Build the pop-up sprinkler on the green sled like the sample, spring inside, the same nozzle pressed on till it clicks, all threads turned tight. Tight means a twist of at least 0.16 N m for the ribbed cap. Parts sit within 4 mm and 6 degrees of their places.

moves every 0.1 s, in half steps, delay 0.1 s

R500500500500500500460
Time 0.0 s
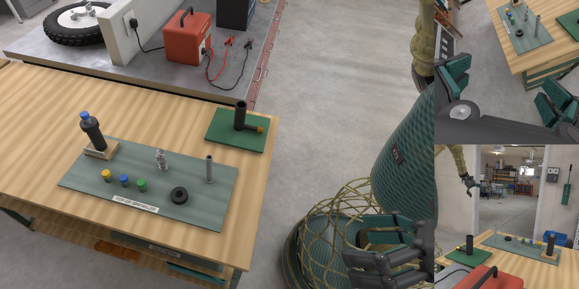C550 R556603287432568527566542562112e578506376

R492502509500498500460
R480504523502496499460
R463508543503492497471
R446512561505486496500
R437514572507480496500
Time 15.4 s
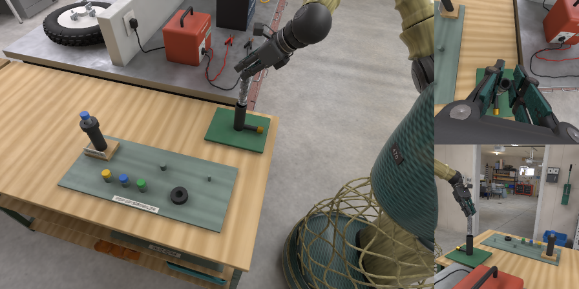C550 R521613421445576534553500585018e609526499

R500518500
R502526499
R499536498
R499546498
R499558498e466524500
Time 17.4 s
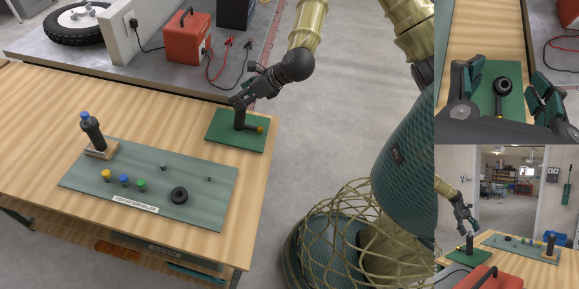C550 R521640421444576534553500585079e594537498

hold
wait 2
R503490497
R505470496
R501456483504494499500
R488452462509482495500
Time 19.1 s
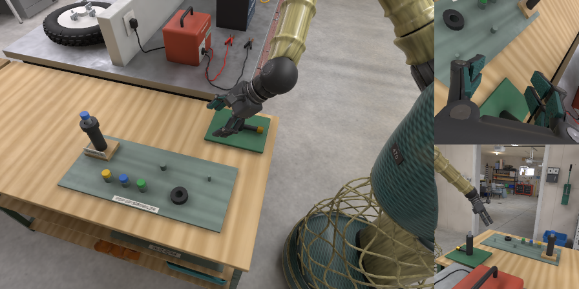C550 R500637386443581511471467590080e575526470

R459524442511452474500e458524473
R459524444511452474500e455530470
R460526445511454474500
R460526445509452474500
R460528445509452476500
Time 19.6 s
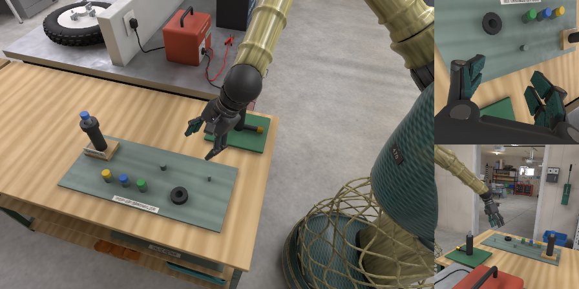C550 R489644370463593500428472564080e562535461

R462528447509452476500
R462530447509452476500
R463532449510452478500
R464536451508452479500
R467538454508454479500
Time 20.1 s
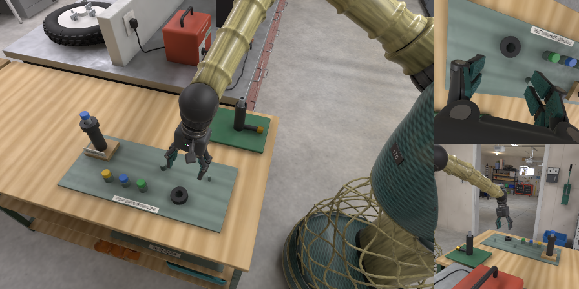C550 R478653355487599498403488522080e547552448

R474538462507464481500
R483536474503476489500
R492526488501488496500
R497510499502496499500
hold
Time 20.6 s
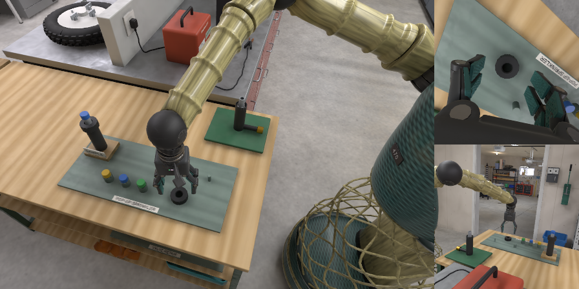C550 R473661348500600500400500497080e540563439

hold
hold
R500516500498500501492
R500534500
R500546500
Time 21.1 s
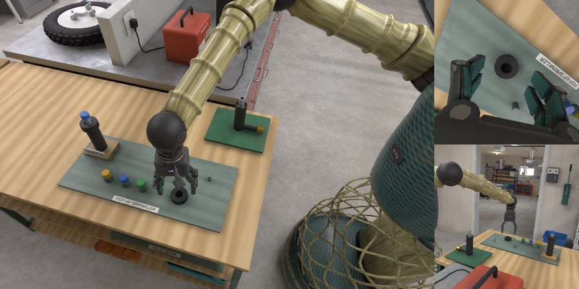C550 R473664348500600500400500497072e539565439

R500548500
R500542500
R500534500
R499518498
hold
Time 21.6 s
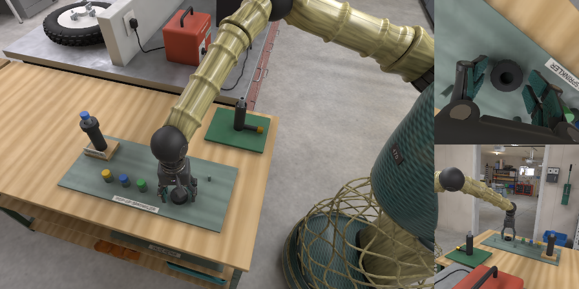C550 R473675348500600500400500497072e537570438

R500498500
hold
hold
hold
R502500499500500500460
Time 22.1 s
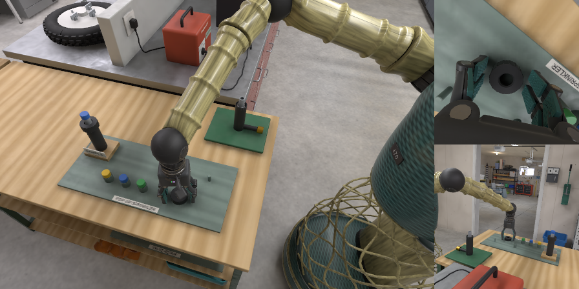C550 R473675348500600500400500497072e537570438

R502500499500500500460
R500500500500500500460
R500500500500500500490
R500500500500500500490
R500500500500500500490
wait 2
R500488500
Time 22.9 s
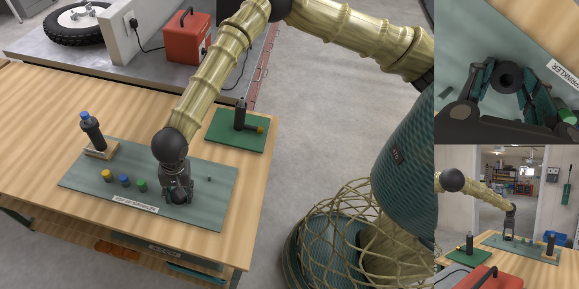C550 R473675348500600500400500497049e537570439

R502468499500496500500
R510444512500488500500
R522424531500478500500
R537420551500472500500
R545426563502466499500
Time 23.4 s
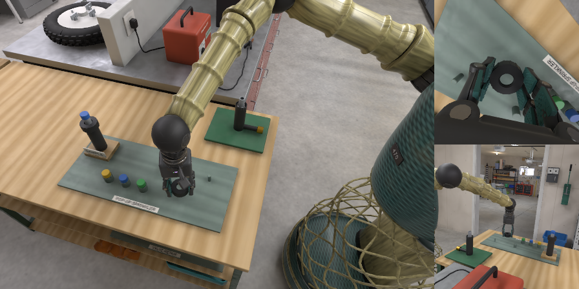C550 R476662353499600499401499485049e543561448

R552436572501464497500
R555444577501464497500
R557450581501464497500
R559454582501464497500
R560458584501464497500
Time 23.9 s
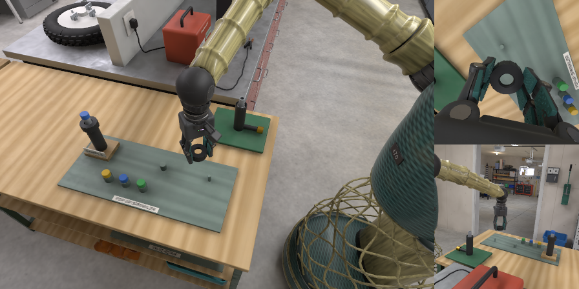C550 R490645373499600500412499453049e558554472

R560462584501464497500
R560466586501464497500
R560468586502464499500
R561470588502464499500
R563472587501464497500
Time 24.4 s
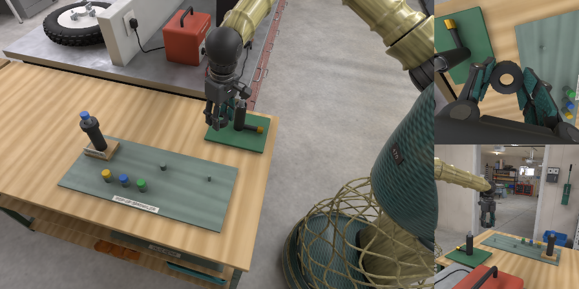C550 R507635397499600500433499426049e578553496

R563480587501464497500
R560490586501466497500
R549502571501474497500
R530516543501484497500
R514518519501492497500
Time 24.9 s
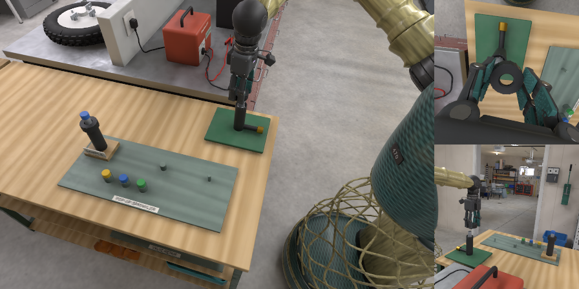C550 R522632419499600499458499409049e597559512

R504510505
hold
hold
R500500500
hold
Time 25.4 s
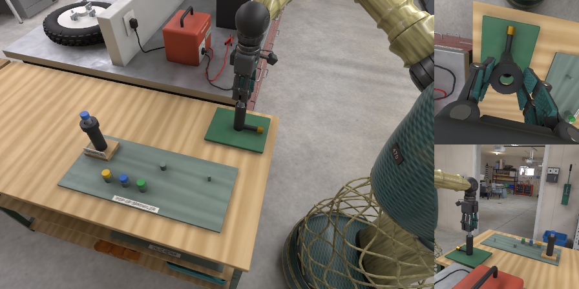C550 R523634420500600500459500409049e598560513

R500502500
R497512499501500502500
R495522497
R497528499
R499530498
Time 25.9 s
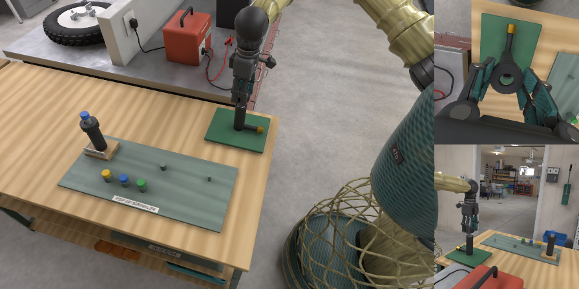C550 R522639420500600500459500409049e596561513

R499528498
R500524500
R502520499
R502516499
R499510498
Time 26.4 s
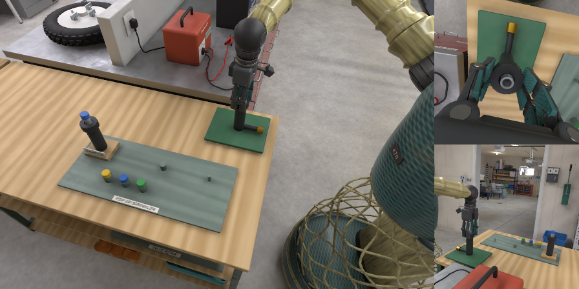C550 R522645420500600500460500409049e595564513

hold
hold
R497506499500542500500
R497506499498584501500
R497506499498598501500e501492497
R497506499498600501500
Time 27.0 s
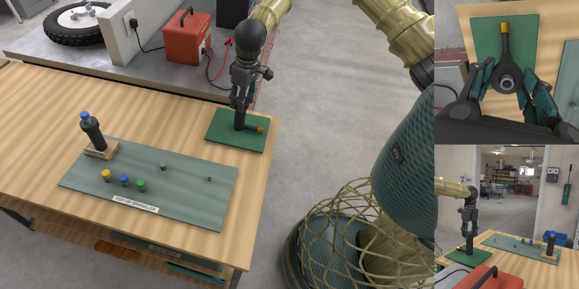C550 R522645420500600500427500432049e595561512

R497506499498602501500
R497506499498602501500
R497506499498600501500
R497506499498600501500e501490496
R497506499498602501500
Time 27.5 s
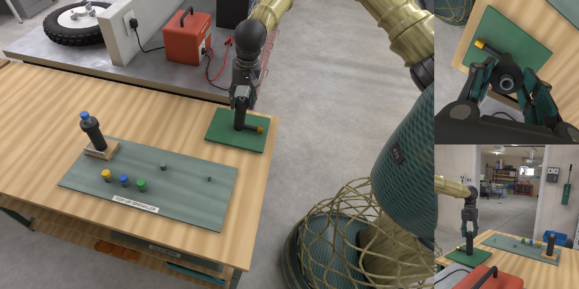C550 R522645420500600501402500520049e596557510

R497506499498604501500
R497506497498604501500
R497504497498604501500
R497504499498606501500e502484493
R497504499498606501500
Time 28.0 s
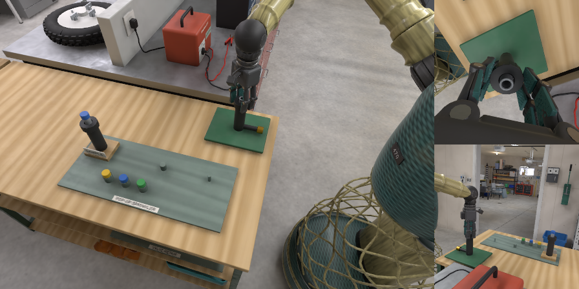C550 R523645420500600501462499593049e596551508

R497504499498606501500
R497504499498606501500
R497504499496604501500
R497504499498604501500e503480489
R497504499498606501500
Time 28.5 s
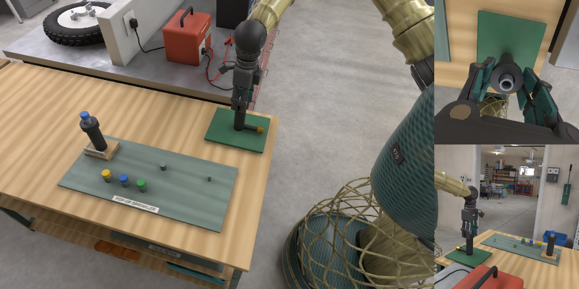C550 R523645420500600501557499582049e596543504

R497504499498606501500
R497504499499606503500
R497504499499606503500e503472484
R497504499499604503500
R497504499499604503500
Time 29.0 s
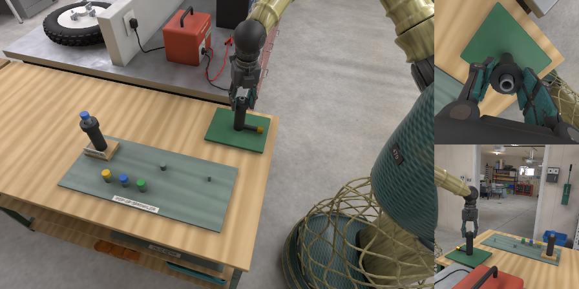C550 R522645420501600500600499496049e597535498

R497504499499578503500
R497504499499534503500
R500504500499508503500
hold
R499504498499500503518
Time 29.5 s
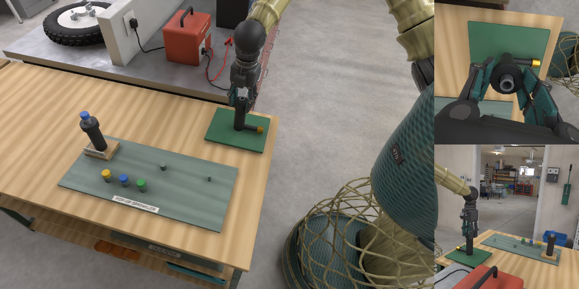C550 R522645420500600500588500453049e597531495

R499502498
R499500498
R500496500500472500500
R500496500500430500500
R500500500501404502500
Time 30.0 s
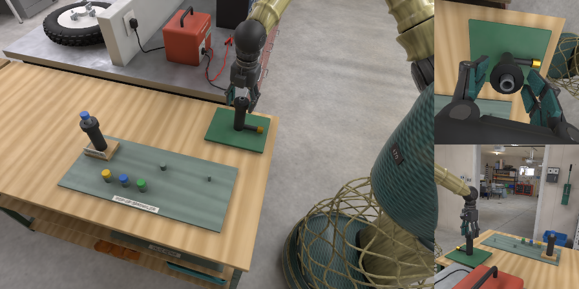C550 R522645420500600500595500468067e597534497

R500500500501396502500
R501500497500396500500e498540526
R499500498503398501500
R500502500503398501500
R500500500500396500500
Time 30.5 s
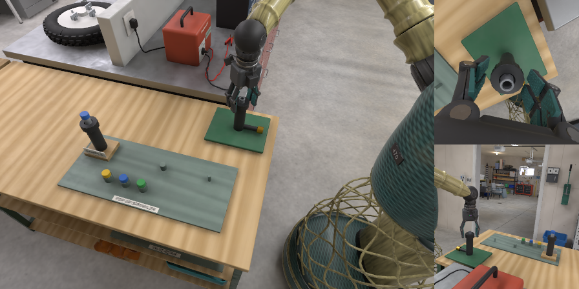C550 R522645420500600500579500561067e597543503

R502500499500396500500
R500500500500396500500e500532519
R499500498500396500500
R499500498501398502500
R502500499501398502500
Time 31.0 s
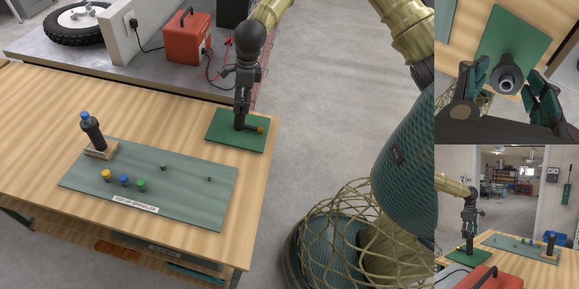C550 R522645420500600500491500600067e596551508

R500498500500396500500
R500500500502396499500e495526510
R499500498503396501500
R499502498500398500500
R500500500500400500500
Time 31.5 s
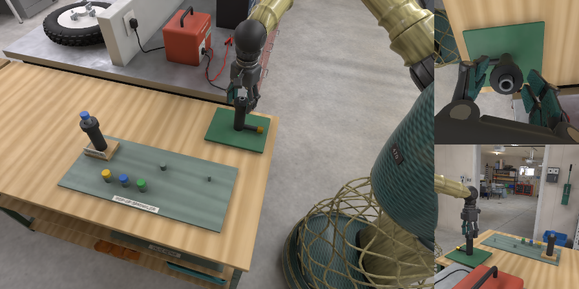C550 R522645420500600500412500547067e596557510

R500500500501402502500
R501500497501402502500
R501500497502400499500e499520509
R499498498502400499500
R500500500500402500500
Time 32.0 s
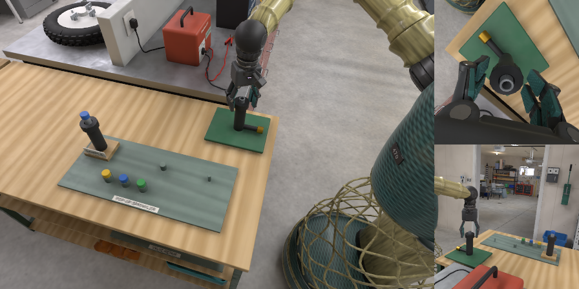C550 R522645420500600500411500455067e595562512

R500500500500402500500
R502500499500414500500
R499500498500452500500
hold
hold
